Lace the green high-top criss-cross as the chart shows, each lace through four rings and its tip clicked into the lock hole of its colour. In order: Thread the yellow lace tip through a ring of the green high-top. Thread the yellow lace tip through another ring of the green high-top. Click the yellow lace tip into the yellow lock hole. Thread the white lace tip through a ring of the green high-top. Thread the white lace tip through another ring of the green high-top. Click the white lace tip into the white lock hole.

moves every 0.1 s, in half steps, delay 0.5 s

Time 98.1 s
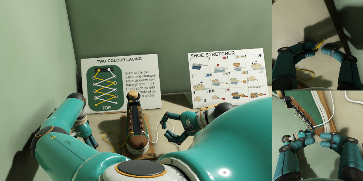C526 R518625421420550534543586474013t500485630i512514630m488514630e632628398 L438651428500600501412500548012t500516629i512488630m488488630e445584354

Lt500496500i500504500m500504500
Lt500501500i500499500m500505500
Lt500501500i500501500m500500501
Lt500498499i500502499m500501499
Lt500496498i500504499m500501499
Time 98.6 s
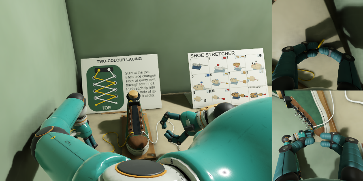C526 R518625421420550534543586474013t500485630i512514630m488514630e632628398 L438651428500600501412500548000t500510629i512494630m488494630e445584354

Lt500495497i500505498m500502498
Lt500495498m500502499
Lt500496499i500504499
Lt500498499i500503499m500499500
hold
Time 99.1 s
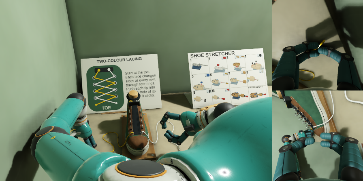C526 R518625421420550534543586474013t500485630i512514630m488514630e632628398 L438651428500600501413500548000t500509629i512495630m488498630e445584354

hold
hold
L500500498t500497499i500504499m500502500e492494498
L500492498e490490496
L500480500t500496498i500504498m500502499
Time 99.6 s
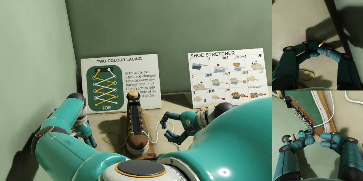C526 R518625421420550534543586474013t500485630i512514630m488514630e632628398 L438651428500600500412500548000t500508629i512495630m488498629e445584354

L498468502t500497499i500503499m500501500
L500474500
L500484500
L500494500
hold
